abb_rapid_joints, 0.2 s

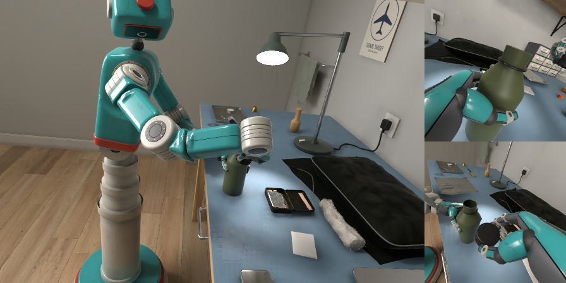R joints 62 56 -14 58 99 -105 -23, 362 -297 159, -31 48 -82, 84 54 0, 29, tips 10 12 82, 15 51 83, 4 51 83, -6 27 38, -14 26 34. L joints 44 -8 -72 79 -34 -39 145, 366 -212 80, 25 -94 -24, -97 -24 -6, 50, tips 11 -1 82, 14 -61 83, 4 -61 83, -8 -62 80, -17 -61 71. Torso joints 260. Camera 202 -912 481, 11 90 -42, 99 -6 12
T_ROB_R: MoveAbsJ [61.6,56.1,-14.4,58.2,98.5,-105.0,-23.5], vmax, fine, tool0;
T_ROB_R: g_MoveTo 29.4;
T_ROB_R: Set_thumb [9.7,11.9,81.8];
T_ROB_R: Set_index [15.4,51.1,82.9];
T_ROB_R: Set_middle [4.3,51.3,82.5];
T_ROB_R: Set_ring [-6.4,26.7,37.8];
T_ROB_R: Set_little [-14.0,26.5,34.2];
T_ROB_L: MoveAbsJ [43.6,-7.8,-71.7,79.4,-33.6,-39.4,144.5], vmax, fine, tool0;
T_ROB_L: g_MoveTo 50.2;
T_ROB_L: Set_thumb [10.8,-0.6,81.8];
T_ROB_L: Set_index [14.4,-61.0,83.1];
T_ROB_L: Set_middle [4.0,-60.5,82.9];
T_ROB_L: Set_ring [-7.7,-61.9,80.0];
T_ROB_L: Set_little [-16.9,-61.1,71.2];
Set_torso [260.2];

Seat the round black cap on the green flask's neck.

T_ROB_R: MoveAbsJ [76.0,51.5,-23.9,46.3,97.3,-114.2,-32.3], vmax, fine, tool0;
T_ROB_R: g_MoveTo 14.4;
T_ROB_R: Set_thumb [12.1,27.2,78.0];
T_ROB_R: Set_index [14.1,37.9,79.9];
T_ROB_R: Set_middle [4.3,49.2,82.3];
T_ROB_R: Set_ring [-6.5,26.7,37.6];
T_ROB_R: Set_little [-13.7,26.5,34.2];
T_ROB_L: MoveAbsJ [43.2,-7.8,-71.8,78.7,-34.6,-38.8,145.1], vmax, fine, tool0;
T_ROB_L: g_MoveTo 35.5;
T_ROB_L: Set_thumb [10.0,-50.9,61.0];
T_ROB_L: Set_index [13.4,-34.3,80.8];
T_ROB_L: Set_middle [3.9,-46.0,80.8];
T_ROB_L: Set_ring [-7.6,-53.9,80.2];
T_ROB_L: Set_little [-16.8,-59.8,72.3];
